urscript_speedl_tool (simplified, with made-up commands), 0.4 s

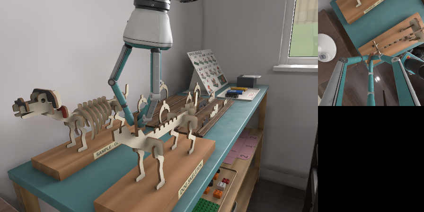R -47 150 397, -18 98 7, 98 18 -4, 5, tips 0 -13 200, 6 0 197, -7 3 199. Base. Camera 342, -1 29 96, 100 5 0

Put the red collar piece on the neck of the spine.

speedl(in_tool([0.002, -0.004, 0.000, -0.15, 0.11, -0.60]), a=5)
rq_move(248)
set_thumb([0.000, 0.003, -0.002])
set_index([-0.012, 0.004, 0.003])
set_middle([-0.001, -0.003, -0.001])
set_base([0.000, 0.000, 0.000])
